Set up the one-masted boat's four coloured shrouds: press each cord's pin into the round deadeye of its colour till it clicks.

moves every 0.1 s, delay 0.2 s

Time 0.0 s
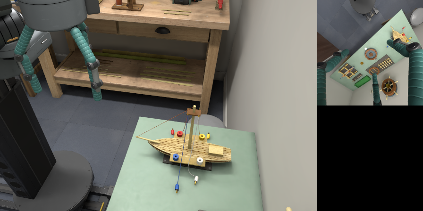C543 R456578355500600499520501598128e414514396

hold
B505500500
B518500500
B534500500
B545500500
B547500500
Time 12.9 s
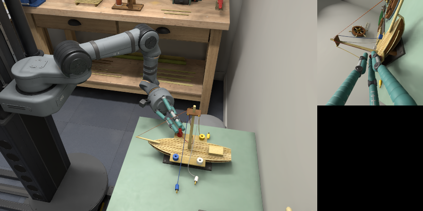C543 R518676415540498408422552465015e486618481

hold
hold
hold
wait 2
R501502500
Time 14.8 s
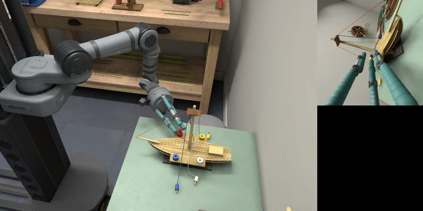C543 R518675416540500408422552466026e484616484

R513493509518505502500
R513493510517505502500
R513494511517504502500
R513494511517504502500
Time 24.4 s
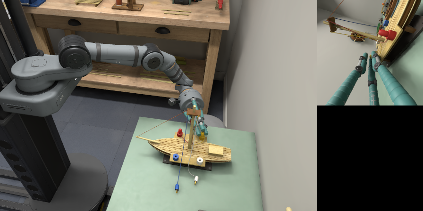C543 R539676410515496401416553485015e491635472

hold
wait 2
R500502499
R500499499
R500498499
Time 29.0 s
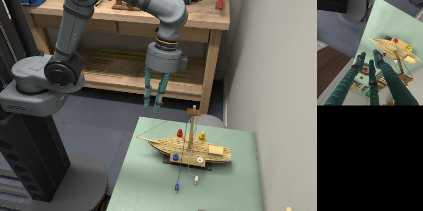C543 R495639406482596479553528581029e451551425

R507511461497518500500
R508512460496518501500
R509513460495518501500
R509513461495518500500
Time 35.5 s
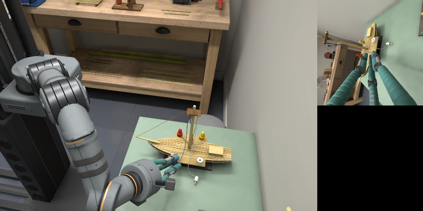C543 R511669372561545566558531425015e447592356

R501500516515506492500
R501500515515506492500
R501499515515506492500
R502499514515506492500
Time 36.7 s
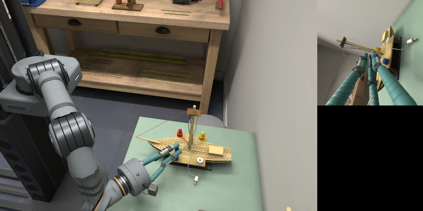C543 R512669384578499563555549432015e448613351

R500501500
R499506501
R498511502499501499500
R498510501
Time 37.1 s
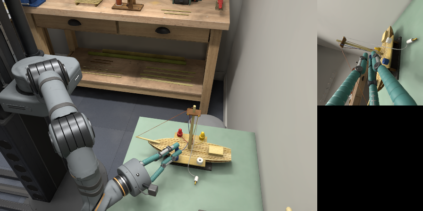C543 R512669384578499563555549432015e448613351

R499507500
R500505500
R500505500
R500506500
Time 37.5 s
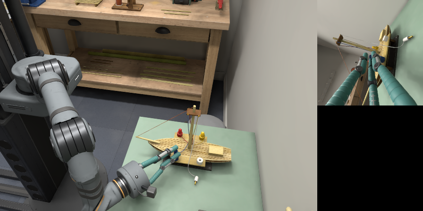C543 R512673385578499562555548432015e447616351

R500506500
R500508500
R500510500
R500510500
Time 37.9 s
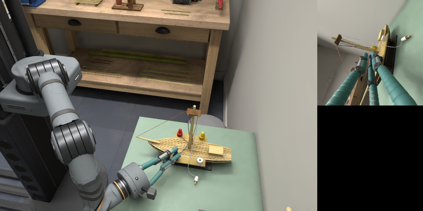C543 R512675384579498562555548432015e447619351

R500510501
R500509501
hold
hold
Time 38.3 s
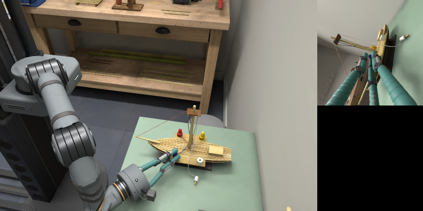C543 R512676384579497562555548432015e447621351

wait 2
R501504501
R501502501499499501510
R501501501499499501507
hold
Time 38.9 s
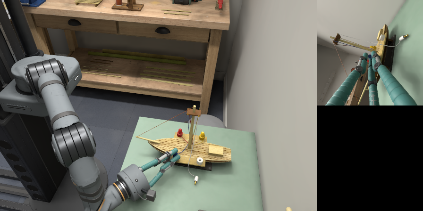C543 R512676384579497562555548432015e447621351

hold
R499498500
R501490501500500502500
R502482501500500503500
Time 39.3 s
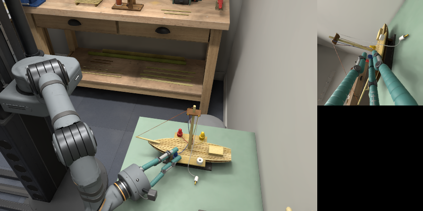C543 R512676385578498562556548432022e448621351

R501486501
hold
R501500500501500500500
R501501500501500500486
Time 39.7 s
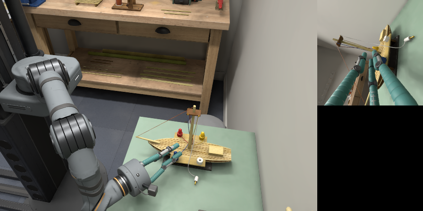C543 R512671385578501562554549432022e448613352

hold
R499500500
hold
hold
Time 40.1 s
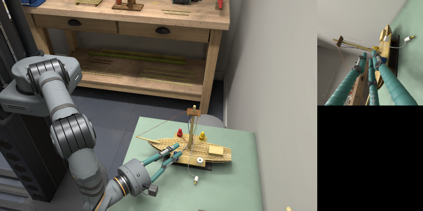C543 R512671385578500562554550432018e448614352

hold
hold
R501503500
R501507500
R500508500
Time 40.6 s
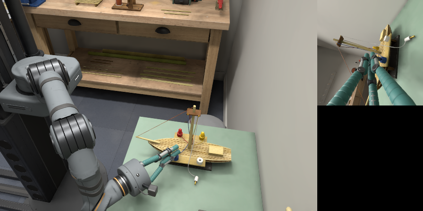C543 R512671385578500562554550432006e448614352

R499510500
R500513501
R501516501
R500513500
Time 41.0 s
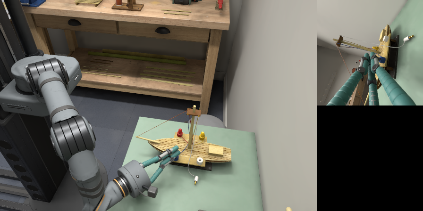C543 R512672385578498562554550433006e448617352

hold
hold
R500503500497500502505
R498494499497500502519
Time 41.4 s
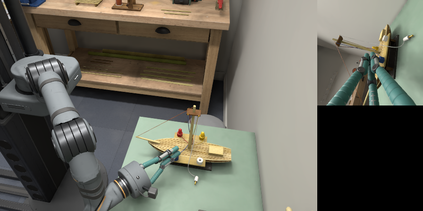C543 R512673385578497562555550433006e448619352

R491489493
R485488487498499502500
R492493483493496504500
R503497483488494507500
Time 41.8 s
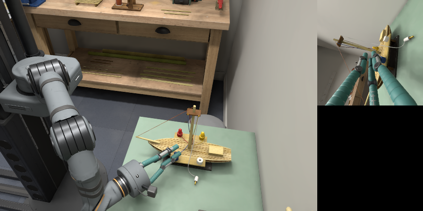C543 R511671384579500562554550432020e447614351

R509499485485493508500
R509498484485492508500
R508498483485493508500
R508499482484493508500
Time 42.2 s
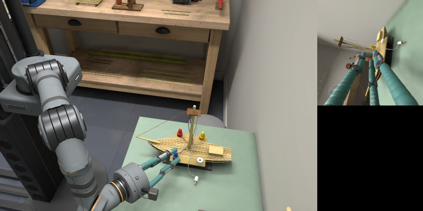C543 R510669377573517566555544429026e445604351

R508499484485493508500
R509501485485493509500
R510505487485493508500
R511508491484493508500
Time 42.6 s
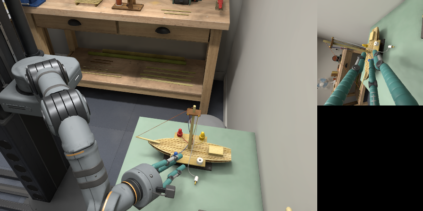C543 R514668369561541568558534426026e448596355

R512512495484494508500
R513515497485493508500
R513517497485493508500
R513518498485493508500
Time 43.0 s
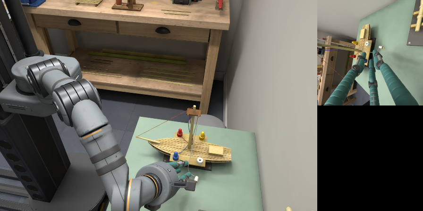C543 R518671364547564561563525426026e454594360

R513518499485493508500
R512516498485494507500
R507510498490497504500
R503503499
